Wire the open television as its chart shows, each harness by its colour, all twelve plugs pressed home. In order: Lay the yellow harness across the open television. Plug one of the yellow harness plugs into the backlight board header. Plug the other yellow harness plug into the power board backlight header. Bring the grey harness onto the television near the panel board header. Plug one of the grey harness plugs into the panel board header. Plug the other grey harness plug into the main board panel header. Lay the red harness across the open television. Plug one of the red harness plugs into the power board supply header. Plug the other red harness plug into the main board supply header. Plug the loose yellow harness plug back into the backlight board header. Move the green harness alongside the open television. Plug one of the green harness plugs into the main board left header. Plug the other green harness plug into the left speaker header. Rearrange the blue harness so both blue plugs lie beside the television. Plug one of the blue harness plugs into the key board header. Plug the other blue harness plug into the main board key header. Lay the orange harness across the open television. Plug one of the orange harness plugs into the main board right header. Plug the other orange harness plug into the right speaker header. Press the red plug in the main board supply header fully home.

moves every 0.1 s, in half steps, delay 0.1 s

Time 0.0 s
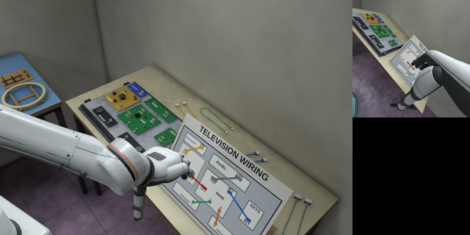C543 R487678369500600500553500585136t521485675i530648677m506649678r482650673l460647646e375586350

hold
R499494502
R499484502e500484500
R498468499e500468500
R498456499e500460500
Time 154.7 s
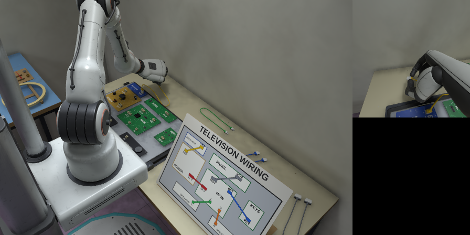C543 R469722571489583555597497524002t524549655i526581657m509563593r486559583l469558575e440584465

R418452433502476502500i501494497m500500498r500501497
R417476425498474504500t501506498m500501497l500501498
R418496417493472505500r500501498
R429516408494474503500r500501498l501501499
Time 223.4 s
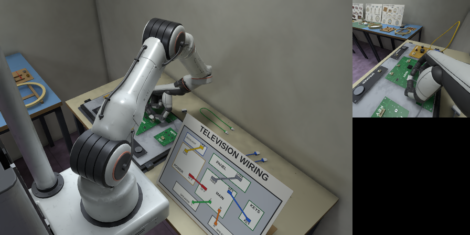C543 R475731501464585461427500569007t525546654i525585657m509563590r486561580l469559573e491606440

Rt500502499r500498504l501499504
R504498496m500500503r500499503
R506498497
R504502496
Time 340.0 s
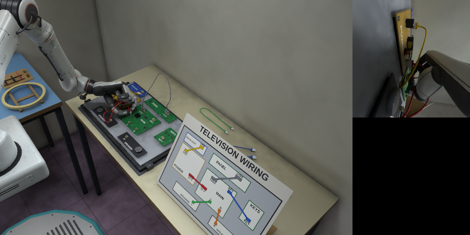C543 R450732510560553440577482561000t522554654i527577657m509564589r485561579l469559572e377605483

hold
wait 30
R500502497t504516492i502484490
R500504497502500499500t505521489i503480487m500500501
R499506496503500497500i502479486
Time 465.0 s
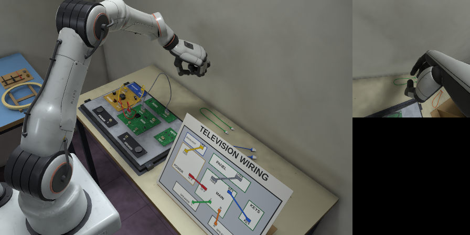C543 R522689519507599512600493504006t525547655i526587657m509561606r486557593l470555585e450585416

B505482500
B502492500
hold
hold
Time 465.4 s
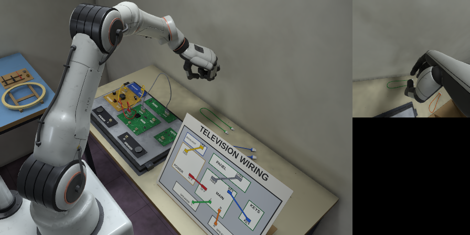C543 R527689515506599513600493504006t525547655i526587657m509561606r486557593l470555585e454585413

hold
hold
hold
hold
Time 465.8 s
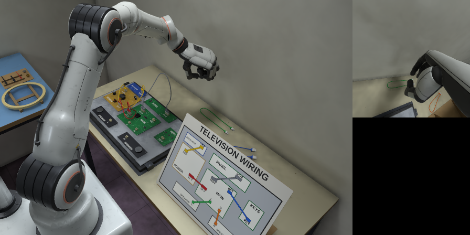C543 R527689515507599512600493504006t525547655i526587657m509561606r486557593l470555585e454585413

hold
R501520502500502500500
R502546506498506501500
R505578512498508504500
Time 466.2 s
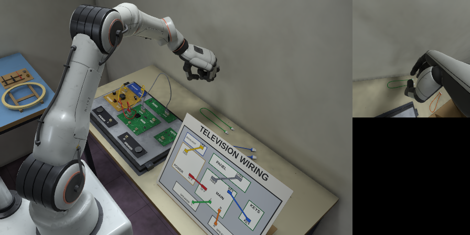C543 R527692516507599512600493503006t525547655i526587657m509561606r486557593l470555585e454586414

R507596515500510503500
R510612515500510500500
R511612519502508499500
R511604519503506497500
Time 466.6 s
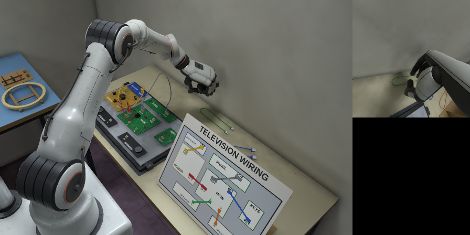C543 R529718520505599510600495495006t525547655i526587657m509561606r486557593l470555585e459605427

R510594518
R506580513
R503564510503500497500
R501542507
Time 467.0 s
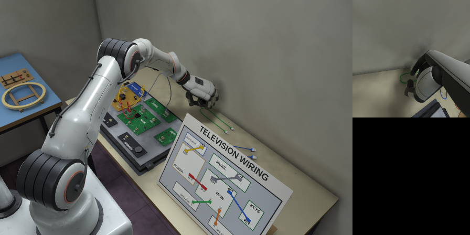C543 R531736524506599511600494494006t525547655i526587657m509561606r486557593l470555585e461619433

R498528501
R500510500
hold
hold
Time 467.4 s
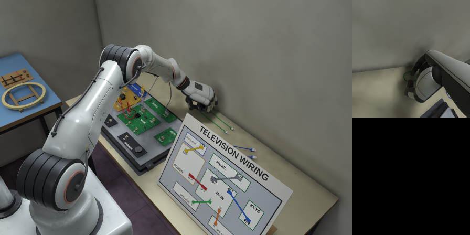C543 R531740525507599512600494494006t525547655i526587657m509561606r486557593l470555585e461622434

hold
hold
hold
R499498498
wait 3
R497500497
R497504497
R497506497
R499506496
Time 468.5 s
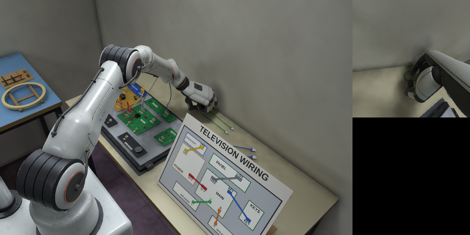C543 R531742525507599511600494494006t525547655i526587657m509561606r486557593l470555585e461623434

R498506494
R499508493
R500506497
R500504497
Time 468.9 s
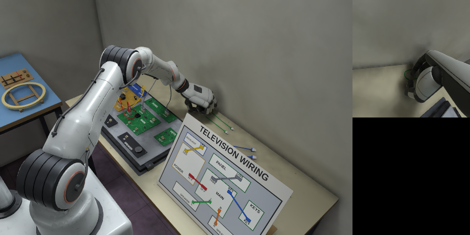C543 R530744524507599511600494494006t525547655i526587657m509561606r486557593l470555585e461623434

R500502497
R500502497
R500504497
R499506498
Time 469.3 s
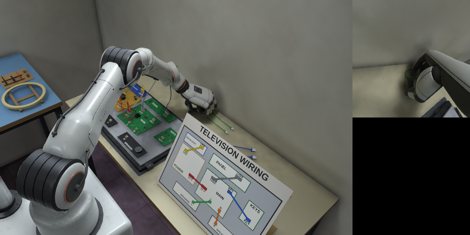C543 R530744524507599512600494494005t524547654i526587657m509561606r486557593l470555585e461624434

R500496497
Rt500499501
R500498497
hold
hold
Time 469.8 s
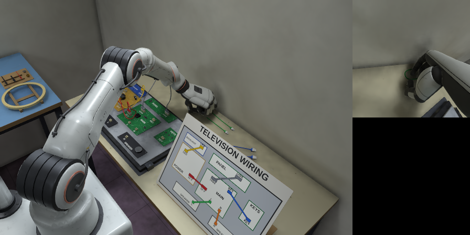C543 R531744524507599511600494494006t524547654i526587657m509561606r486557593l470555585e461624434

hold
Rt500505500i500495500
hold
Ri500494500
Rt500503500i500494499
Ri501494499
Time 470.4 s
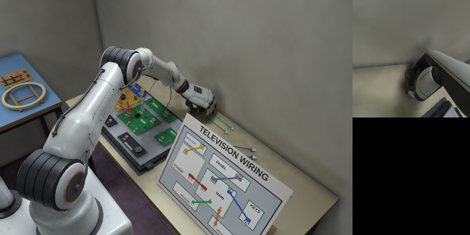C543 R530744524507599511600494494000t524552654i526581657m509561605r486557593l470555585e461624434

Rt500503500i501495500
Rt500503500i501495500
Rt500504500i500496500
Rt500504500i500495499
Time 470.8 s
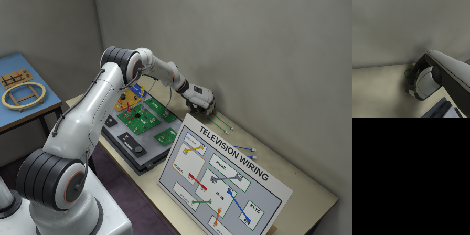C543 R530744524507599511600494494000t524555655i527575657m509561605r486557593l470555585e461624434

Rt500504500i500495499
Rt500505500
Rt500500499i500499499
Rt501511494i502489493m500501498r500500498l501500498
Rt503522487i505479485m500500495r500500496l501501496
R499494496t505529481i507472479r500500496
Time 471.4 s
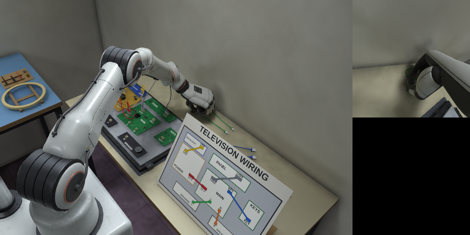C543 R530744524507599511600494494000t525557655i526574657m509562604r486557592l470555583e461624434

R500484494m500500495r500500496l501501496
R502470493501496502500m500500495r500500496l501501497
R504456489503492500500r500501496l501501497
R506446485503488500500m500500496r500501496l500501497
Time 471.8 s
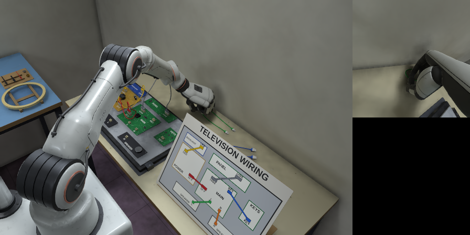C543 R531740523506599512600494496000t525558655i527573658m509562597r486557587l470557578e461618432

R508434485504484502500m500500496r500501496l500501497
R511426483506482500500m500500496r499501496l500501497
R512418480506478498500m500500496r499501497l500501497
R510418478506476495500m500501497r499501497
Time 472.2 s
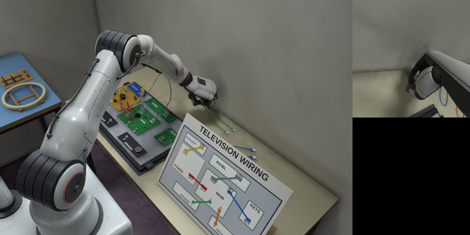C543 R533725521505598517599493508000t525558655i527573658m510562593r486558582l470558574e462602424

R506420479506474492500m500501497r500502498l500501498
R503426479505472488500m500502498
R501438483504474486500r500502499
R501450489504476486500
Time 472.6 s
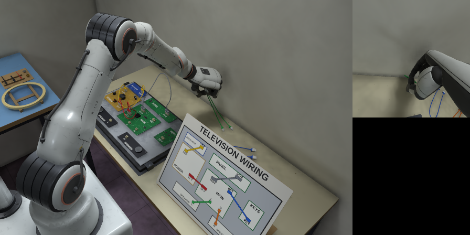C543 R534709517509597522595484528000t525558655i527573658m510564589r486560580l469560572e460588414

R501460492504476486500
R499468498504478483500
R497472505506478482500
R493474511506476482500
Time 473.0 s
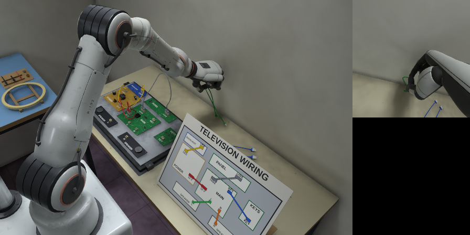C543 R534700516517595527586472544000t525558655i527573658m510564589r486561579l469560572e459584409

R492476512506476485500
R490476513507474486500
R490476513505474488500
R489478512505474491500
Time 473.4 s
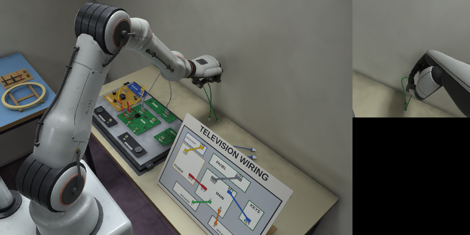C543 R533695520522592533572461558000t525558655i527573658m510564589r486561579l469560572e460582407

R488478513505472491500
R486480512504472492500
R483478511502472493500
R485478510502472496500
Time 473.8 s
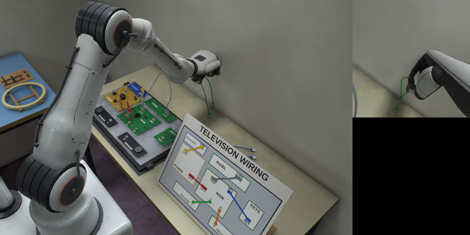C543 R530691523522589539556455570000t525558655i526573658m510564589r486561579l469560572e461581405

R484480509502470496500
R485482507499472496500
R485482507497474497500
R485482507496474498500
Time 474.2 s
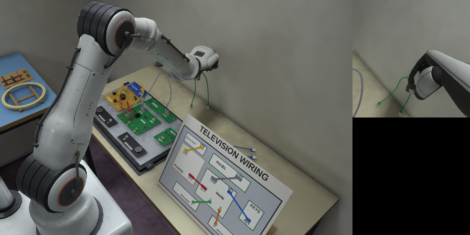C543 R526687526517589542538454581000t525558655i527573658m510564589r486561579l469560572e463580403

R487482506495474497500
R487482506492472496500
R485480507492472496500
R485480507490474498500
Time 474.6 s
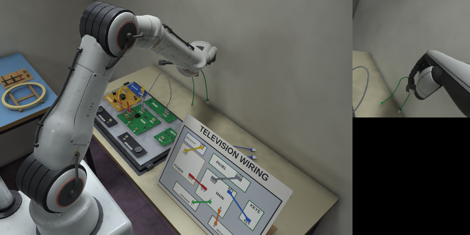C543 R523684528512591540519458589000t525558655i527573657m510564589r486561579l469560572e464580402

R485478507489474499500
R484478509487474497500
R487478506485474497500
R490482503482476497500
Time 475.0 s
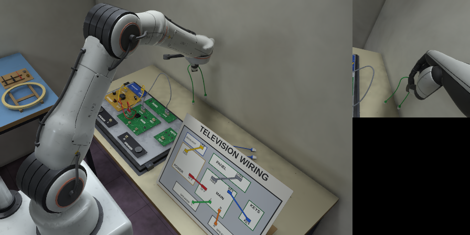C543 R520681529507594534503465594000t525558655i527573657m510564589r486561579l469560572e465582403

R496488495480480498500
R501490492479484497500
R507490489479490497500
R507492489482492497500
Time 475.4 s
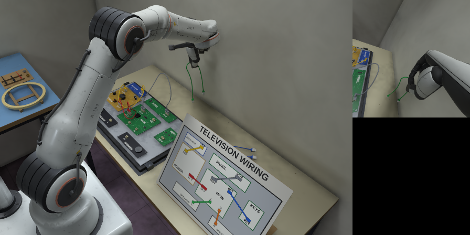C543 R519678529506598519486482597000t525558655i527573657m510564589r486561579l469560572e468586406

R505492491487494497500
R504494492490498498500
R502494496493498498500
hold
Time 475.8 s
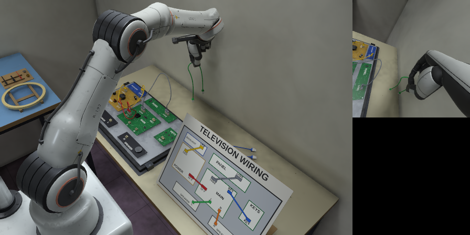C543 R520677527507599509483492598000t525558655i527573657m510564589r486561579l469560572e468588408

hold
hold
hold
hold
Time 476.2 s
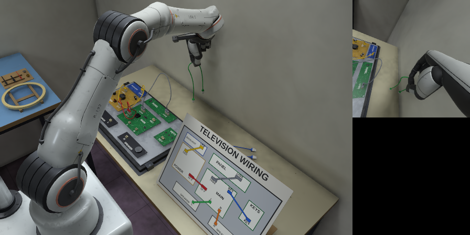C543 R520677527507599509482493598000t525558655i527573657m510564589r486561579l469560572e468588408

hold
R500508497
R500522497
R502532493498498501500
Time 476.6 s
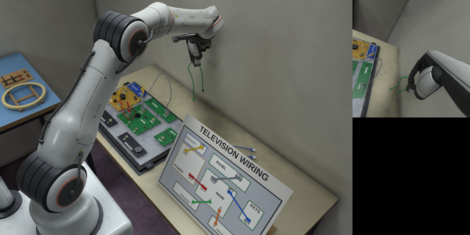C543 R520679527507599509482493598000t525558655i527573657m510564589r486561579l469560572e469588409

R504532489
R507536484500496500500
R508546478
R511558470500496500500
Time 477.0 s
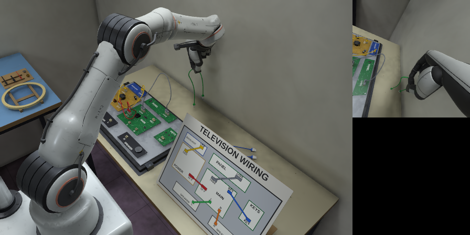C543 R521687525507599508480494598000t525558655i527573657m510564589r486561579l469560572e471591409

R513564463498496501500
R515570453498496501500
R517574446498496501500
R519572439497496503500
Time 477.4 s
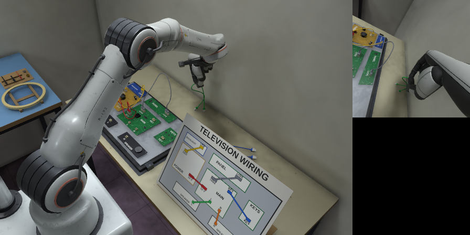C543 R525703516506600507477495597000t525558655i527573657m510564589r486561579l469560572e476594409

R521568435497496503500
R522566432
R523564431497498503500
R523564428497498503500
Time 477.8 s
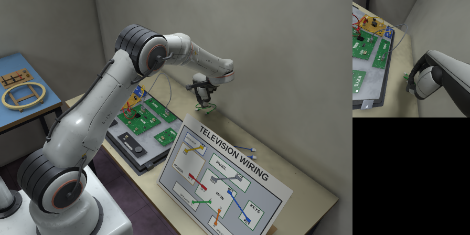C543 R529719502504600505475496597000t525558655i527573657m510564589r486561579l469560572e482597406

R522564430497498503500
R520558434497498503500
R517552439495498504500
R515544446
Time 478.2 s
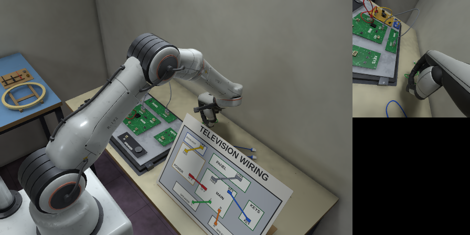C543 R534733487501600503473498596000t525558655i527573657m510564589r486561579l469560572e488602403

R513538453
R511530460497500500500
R507524468
R505516475498498501500
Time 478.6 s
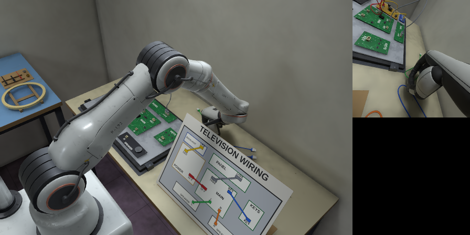C543 R537741478501600501472499596000t525558655i527573657m510564589r486561579l469560572e492605401

R503510482
R502504493498500501500
hold
R499498498
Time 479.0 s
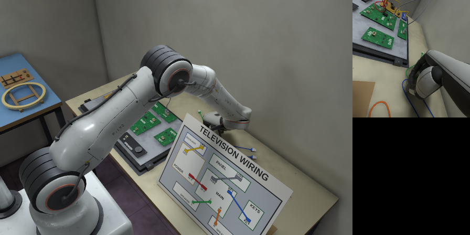C543 R538744475499600500472499596000t525558655i527573657m510564589r486561579l469560572e493606401

hold
hold
R499500498
Rt503523485i505478483m500499502r500500501l501499502
R500500497t501508493i502494492m500500503r500499502l502497504
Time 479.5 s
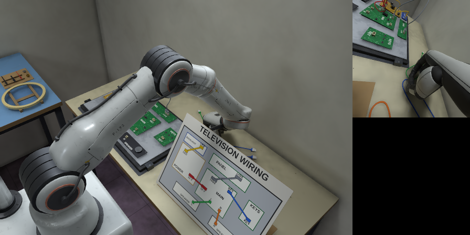C543 R538744475499600500472500596000t525558655i527573657m510564589r486561579l469560572e493606401

R502498499t500492500i499510498m499498509r500498507l502496508
R501490502503502500500t499488501i498514499m499498514r500497512l501498506
R505478506503506500500t499486502i497515501l500499505
R514462522506514498500t500493501i499507502m500500507r500499506
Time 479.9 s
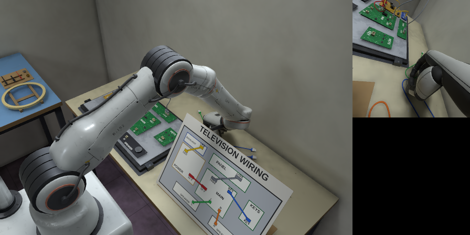C543 R538743475499600501473499596002t524549655i525584656m509561601r486557590l470556580e493605400

R520450546510524494500i500501501l500500502
R515450568515536496500t500501500r500500501l500500503
R507456583517544499500
R491470591519546505500
